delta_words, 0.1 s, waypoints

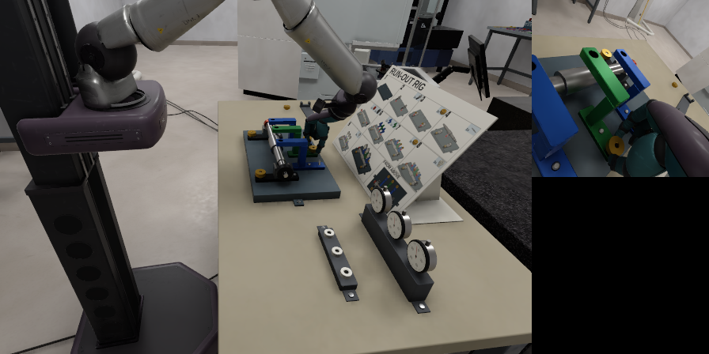R 160 418 813, 0 100 -1, -54 0 84, 10, tips 13 30 124, 18 66 125, 7 44 77, -10 41 68, -21 39 62. Base. Camera 1331, 2 55 84, 100 -4 0

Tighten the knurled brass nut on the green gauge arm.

R up 1 tipaway 0 close 10t507518494i500481494m500500500r500500499l500500500 B500500499
